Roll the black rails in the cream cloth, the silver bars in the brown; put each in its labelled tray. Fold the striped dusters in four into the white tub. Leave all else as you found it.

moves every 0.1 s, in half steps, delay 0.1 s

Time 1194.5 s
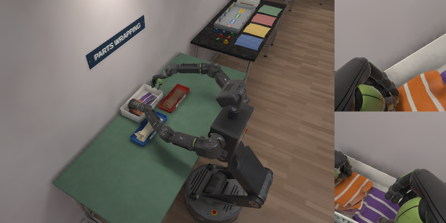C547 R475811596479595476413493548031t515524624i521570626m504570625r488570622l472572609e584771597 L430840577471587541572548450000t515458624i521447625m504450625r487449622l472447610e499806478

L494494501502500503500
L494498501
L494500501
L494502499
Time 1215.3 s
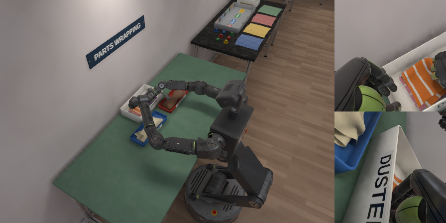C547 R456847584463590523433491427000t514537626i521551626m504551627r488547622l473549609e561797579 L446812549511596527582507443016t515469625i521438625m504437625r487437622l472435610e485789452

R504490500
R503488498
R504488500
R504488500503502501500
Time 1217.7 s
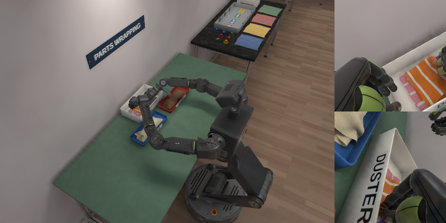C547 R459842587463590524434493425000t514537626i521551626m504551627r488547622l473549609e564794583 L446812549511596527582507443016t515469625i521438625m504437625r487437622l472435610e485789452

R499504498500502500500
R497506499
R496506498499502503500
R498506497
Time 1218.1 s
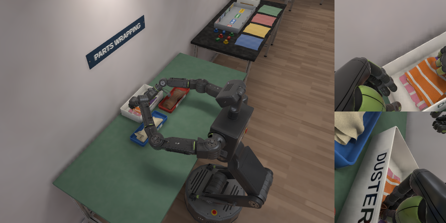C547 R458843587463590524434493425000t514537626i521551626m504551627r488547622l473549609e563795582 L446812549511596527582507443016t515469625i521438625m504437625r487437622l472435610e485789452

R498506497498502501500
R498504497
R499504498500502500500
R500502500
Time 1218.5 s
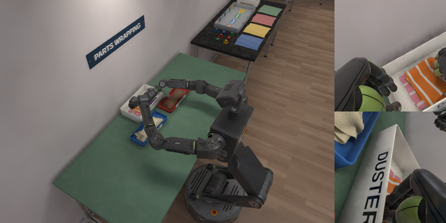C547 R457845586463590523433491426000t514537626i521551626m504551627r488547622l473549609e562796580 L446812549511596527582507443016t515469625i521438625m504437625r487437622l472435610e485789452

hold
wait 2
Rt503521492i500490496m500493496r500501500l499502501
R503496498t502509496i500500499m500502498r499509500l498509501
Rt501495498i500511500m500514500r500516500l499515501
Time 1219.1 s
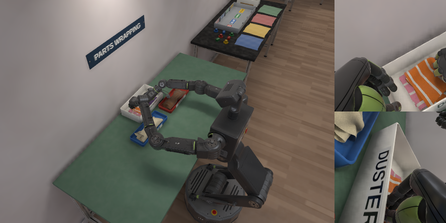C547 R456846587463590524432491427000t514537626i521551626m504551627r488548622l472549609e562796580 L446812549511596527582507443016t515469625i521438625m504437625r487437622l472435610e485789452

Rt501490499i499513499m500517500r500517500l500515500
Rt500486500i500515499m500514499
Rt500492501i500509500m500505499r500506500l501507499
Rt500497500i500503500
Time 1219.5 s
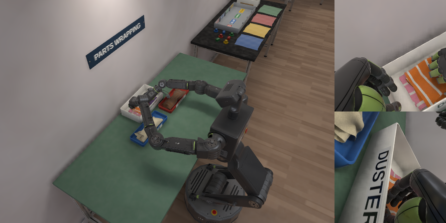C547 R456846587463590524432491427020t515529624i521564625m504567626r487565622l472565610e562796580 L446812549511596527582507443016t515469625i521438625m504437625r487437622l472435610e485789452

hold
Ri500499500
hold
R503496498498500501500
hold
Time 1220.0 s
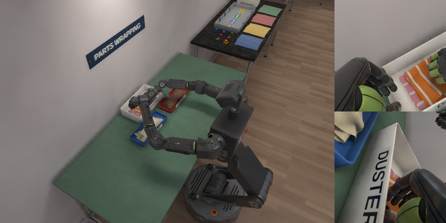C547 R456846587463590524432491427025t515527624i521567625m504567626r487567622l472569609e562796580 L446812549511596527582507443016t515469625i521438625m504437625r487437622l472435610e485789452

hold
R503496498
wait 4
R502490499
R503484501
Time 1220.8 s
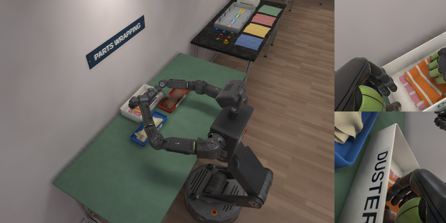C547 R456845586463590523432491427025t515527624i521567625m504567626r487567622l472569609e562796580 L446812549511596527582507443016t515469625i521438625m504437625r487437622l472435610e485789452

R503480501
R504476502
R504472502
R505472504
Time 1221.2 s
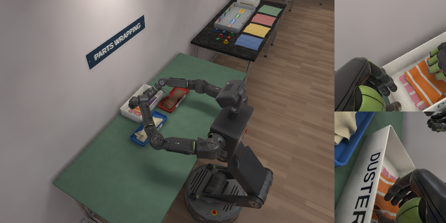C547 R456841587463590523432491427025t515527624i521567625m504567626r487567622l472569609e562794580 L446812549511596527582507443016t515469625i521438625m504437625r487437622l472435610e485789452

R506470506498504501500
R507466507497508499500
R510466512496508500500
R512464516494508501500
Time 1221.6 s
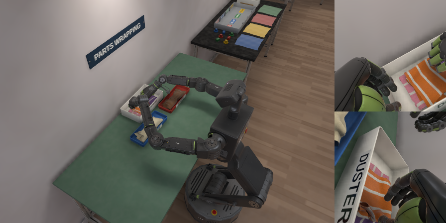C547 R457834589464590523430490430025t515527624i521567625m504567626r487567622l472569609e563791582 L446812549511596527582507443016t515469625i521438625m504437625r487437622l472435610e485789452

R516462521494510499500e509474511
R517462523494510499500e509474511
R513466518496508500500
R513478513498506501500
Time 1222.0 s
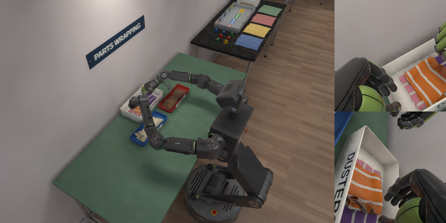C547 R459827594465591522425487435025t515527624i521567625m504567626r487567622l472569609e566787585 L446812549511596527582507443016t515469625i521438625m504437625r487437622l472435610e485789452

R508488505
R504496500
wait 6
R502500496t500502500i500499500m500498499r500498500l500498500
R501504494500498500500t500507499i500497500m500497499
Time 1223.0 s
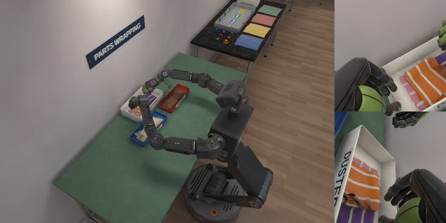C547 R460825595465591522424486437025t515527624i521567625m504567626r487567622l472569609e567785587 L446812549511596527582507443016t515469625i521438625m504437625r487437622l472435610e485789452

R500508493t500502500i500499500m500498500
R501508490500498500500t500508498i500496499m500497499
R501506490503496501500t500498500i500500501m500500501
R500504493t500498501i500500501
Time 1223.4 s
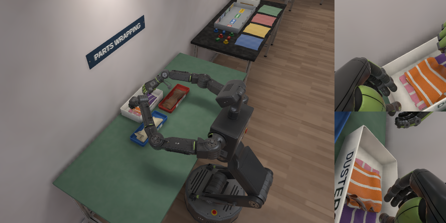C547 R460827594465591521425486436018t515531624i521565625m504564625r487565622l472567609e567787586 L446812549511596527582507443016t515469625i521438625m504437625r487437622l472435610e485789452

R500506493502498499500i500501500m500501500
R502508492502496499500
R502508492
R502506492501498502500
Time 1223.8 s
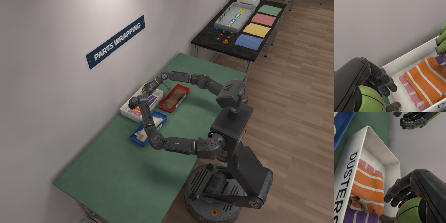C547 R460829593465591522426488433020t515529625i521564625m504564625r487565622l472567609e566788585 L446812549511596527582507443016t515469625i521438625m504437625r487437622l472435610e485789452

R502506492503496501500
R501506494
R500506493500498500500
R500508493500496500500
